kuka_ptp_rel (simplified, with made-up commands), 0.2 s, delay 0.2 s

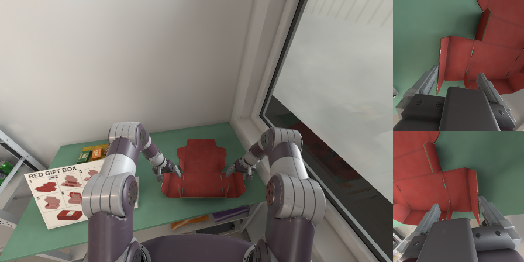R joints 12 45 32 76 29 33 -38, 472 -219 91, 1 27 -96, 1 -96 -27, 94. L joints 3 48 23 87 37 27 -36, 468 152 89, 2 -27 -96, 1 -96 27, 94. Torso joints 792. Base. Camera 9 2 872, 73 0 -69, 1 -100 0

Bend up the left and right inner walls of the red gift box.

R: PTP_REL {A1 0.10, A2 0.17, A3 0.01, A4 -0.20, A5 -0.02, A6 0.08, A7 -0.07}
L: PTP_REL {A1 -0.12, A2 0.03, A3 0.10, A4 -0.17, A5 -0.15, A6 -0.01, A7 0.27}
SET_base({forward 0.9, left -0.2, turn_left -0.01})
